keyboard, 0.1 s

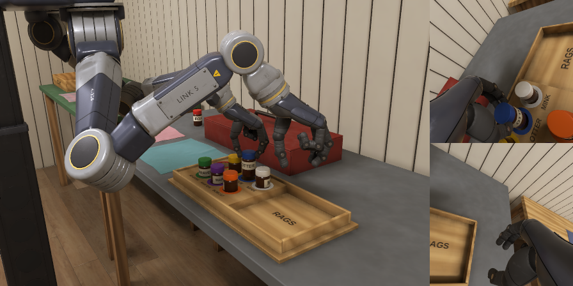R 150 272 702, 0 100 0, 98 0 18, 42, tips 15 18 124, 24 75 125, 6 76 125, -10 40 66, -21 39 60. L 78 368 1014, 0 100 0, -100 0 6, 29, tips 15 -25 124, 24 -69 126, 6 -69 125, -10 -43 56, -22 -42 51. Base. Camera 474, -1 32 95, 100 4 0

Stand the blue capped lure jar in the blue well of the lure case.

L> f2 w1 x15
